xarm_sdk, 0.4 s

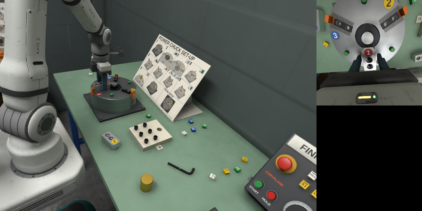R 378 214 975, 0 0 -100, -8 -100 0, 47. Base. Camera 29 -556 1474, 55 60 -58, 79 -61 12
arm.set_servo_cartesian([378.1, 214.1, 975.0, -180.0, 0.1, -4.7])
arm.set_gripper_position(363)
base.move(0.0, 0.0, 0.0)

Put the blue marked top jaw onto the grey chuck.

arm.set_servo_cartesian([394.0, 233.9, 1010.6, -179.9, 0.0, -6.4])
arm.set_gripper_position(394)
base.move(-0.1, 0.0, 0.0)
